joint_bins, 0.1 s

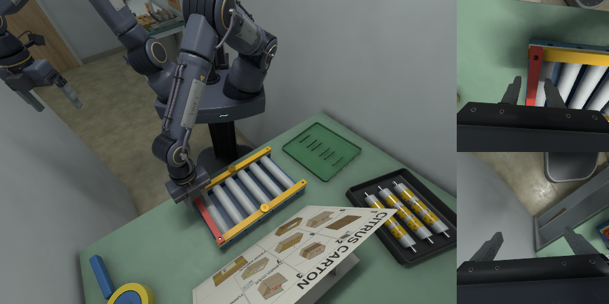R joints 15 -2 -4 101 -20 75 -15, 341 -392 1129, 0 0 -100, 0 100 0, 110. L joints -36 65 -17 79 -16 43 73, 538 -14 879, 14 10 -99, -56 83 0, 41. Torso joints 564. Base. Camera 810 135 1454, -63 -8 -78, -1 100 -9

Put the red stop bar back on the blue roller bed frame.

128 128 128 128 128 128 128 255 128 128 128 128 128 128 128 116 128 128 128 128
